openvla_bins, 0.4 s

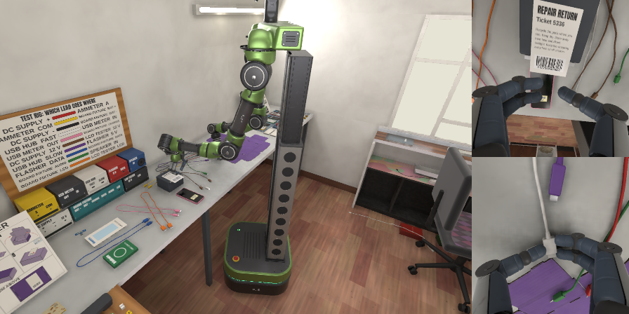R -136 16 1868, -7 79 61, -46 -57 68, 12, tips 0 -14 127, 12 14 131, -12 15 131. L -330 88 1482, -2 86 50, 52 -42 75, 21, tips 0 19 130, 12 -19 130, -12 -19 131. Base. Camera 1757, 2 -86 -50

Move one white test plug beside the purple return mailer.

128 128 128 128 128 128 18 128 123 129 128 132 130 128 133 130 140 134 132 128 133 130 42 128 129 128 128 128 128 128 128 128 128 128 128
